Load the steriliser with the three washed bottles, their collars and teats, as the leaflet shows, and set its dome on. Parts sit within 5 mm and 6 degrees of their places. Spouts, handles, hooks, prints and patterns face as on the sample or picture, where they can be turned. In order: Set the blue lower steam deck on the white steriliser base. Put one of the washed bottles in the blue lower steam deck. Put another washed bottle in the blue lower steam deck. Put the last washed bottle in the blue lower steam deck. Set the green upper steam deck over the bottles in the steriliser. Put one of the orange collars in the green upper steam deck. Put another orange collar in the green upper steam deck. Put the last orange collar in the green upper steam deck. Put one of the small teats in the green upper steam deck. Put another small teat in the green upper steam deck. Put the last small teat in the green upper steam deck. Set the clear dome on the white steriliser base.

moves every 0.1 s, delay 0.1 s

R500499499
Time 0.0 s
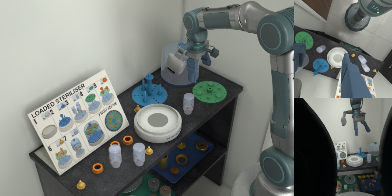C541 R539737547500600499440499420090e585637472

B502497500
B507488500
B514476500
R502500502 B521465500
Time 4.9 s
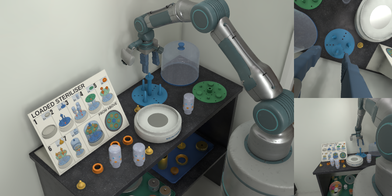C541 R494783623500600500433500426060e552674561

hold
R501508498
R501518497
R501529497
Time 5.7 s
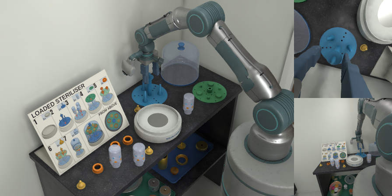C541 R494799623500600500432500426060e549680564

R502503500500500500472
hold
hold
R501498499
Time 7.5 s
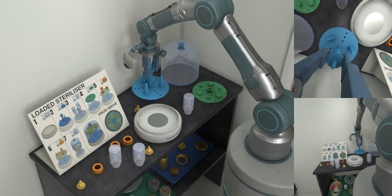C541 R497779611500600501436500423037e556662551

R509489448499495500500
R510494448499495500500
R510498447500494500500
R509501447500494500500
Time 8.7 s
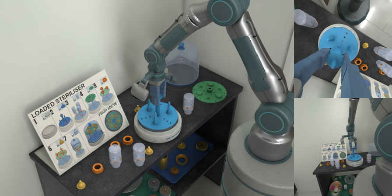C541 R505783567500600500449500414037e560649531

hold
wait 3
R501499501
hold
hold
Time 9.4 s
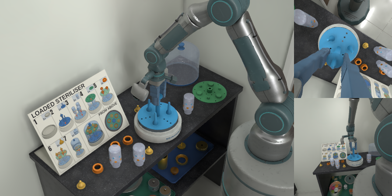C541 R505783567500600500449500414037e560649531

hold
R501505500
R501511500501501501500
R501514500
R501512500
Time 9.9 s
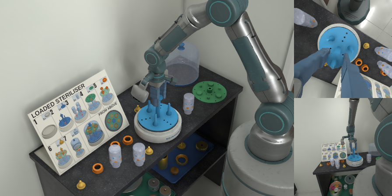C541 R505787567500600500448500415037e558651533

R501508500
R501504499
R501501499
hold
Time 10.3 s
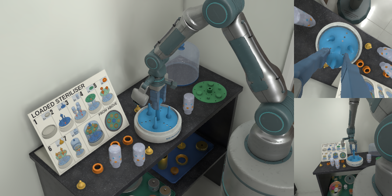C541 R505790567499600500448500415037e557652534

hold
R501499499
hold
hold
hold
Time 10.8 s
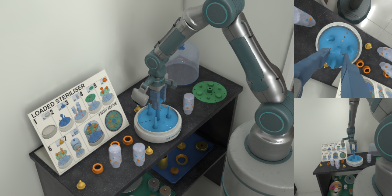C541 R505790567499600501448500415037e557652534

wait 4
R501499500500500500514
hold
hold
hold
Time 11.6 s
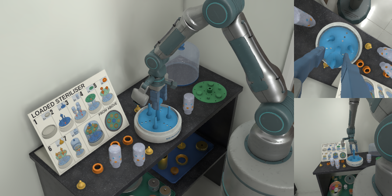C541 R505790567499600500448500415051e557652534

R501497499
R500491497
R499482494
R497470489
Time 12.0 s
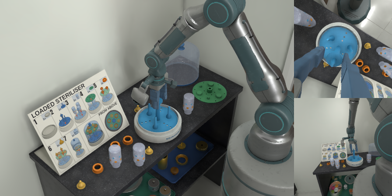C541 R504786566499600501448500415051e559650532

R494462481500500500508
R489467469
R484479458500500500518
R482494452
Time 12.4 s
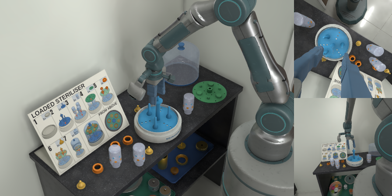C541 R500773554499600501448501415069e564644522

R481504451499500500500
R482512452
R482516452499501500500
R483519453
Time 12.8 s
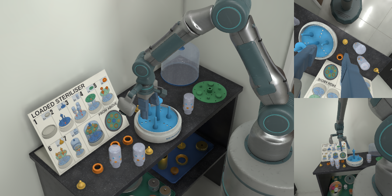C541 R491778533500600501447501415069e558646515

R484521454
R485525459
R487527465
R492524478
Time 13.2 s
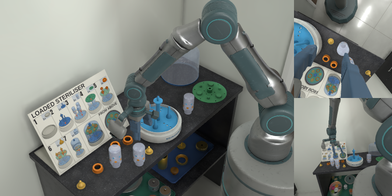C541 R485788516500600501447501415069e548652508

R497518489
R500509497
R502503500499500500500
hold
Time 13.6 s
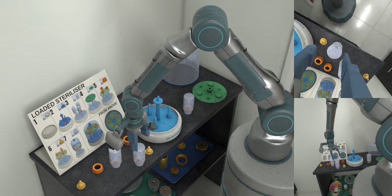C541 R484794513500600501447501415069e544655507

R501499500
hold
hold
R502507501
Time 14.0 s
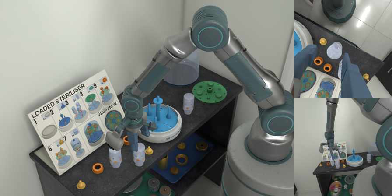C541 R484794513501600500447500415069e544655507

R502517502499501500500
R501527502
R501531501
R501526500
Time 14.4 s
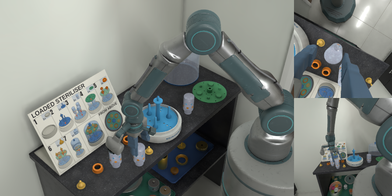C541 R484805513501600499446500416069e537661508

R502517500500500501475
R502508501
R503503502
hold
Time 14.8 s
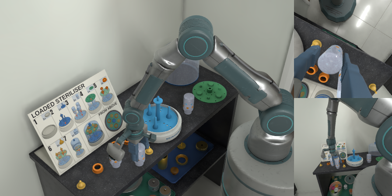C541 R484810513500600499446500416047e534664509

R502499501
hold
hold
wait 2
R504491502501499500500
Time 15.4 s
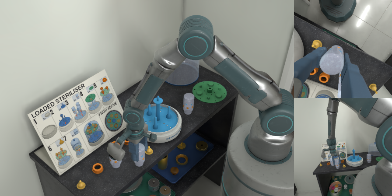C541 R484810514500600499446500416046e534664509

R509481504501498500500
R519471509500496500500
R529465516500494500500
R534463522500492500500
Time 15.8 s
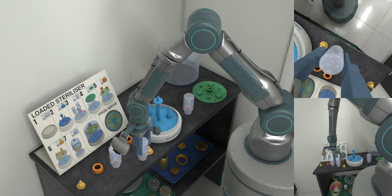C541 R491799518500600500452500413048e544655510

R535464526500491499500
R534466529500491499500
R533467532501490499500
R531467535501490499500
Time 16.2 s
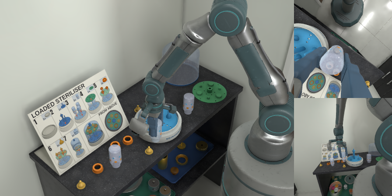C541 R505785530499600500464500407046e562644514

R528467538501490499500
R524470542501489499500
R521473546501489499500
R517478549500489499500
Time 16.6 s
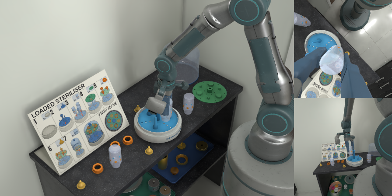C541 R515772547499600500480500402046e575639517

R514485551501489499500
R509502547501490499500
R505517539501492499500
R502523524501495499500
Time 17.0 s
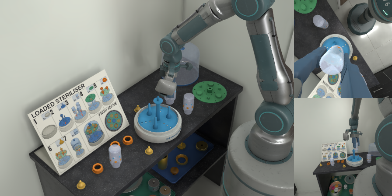C541 R519772567500600499494499400046e574641526

R501521510
R501512501
R501504499
hold
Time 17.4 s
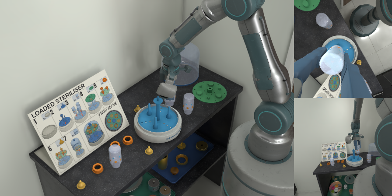C541 R519778569500600500496500400046e571643529

R500500500
hold
hold
hold
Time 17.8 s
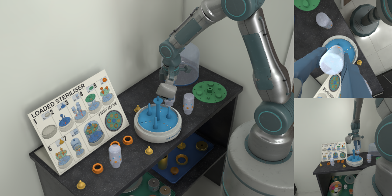C541 R519778569500600500496500400046e571643530

R501505500
R500513500500501500500
R500522500
R500527500
